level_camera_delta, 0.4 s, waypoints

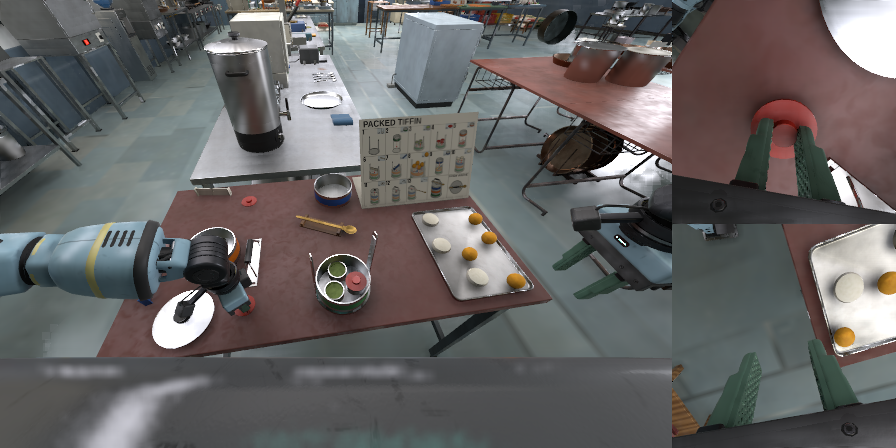R 400 343 180, 0 100 0, -4 0 100, 42. L -240 567 228, 0 100 1, -60 0 80, 20. Base. Head 0 49. Camera 589, 0 75 66, 100 0 0

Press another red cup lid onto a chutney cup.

L521418498500499500480 B500500500 E500500
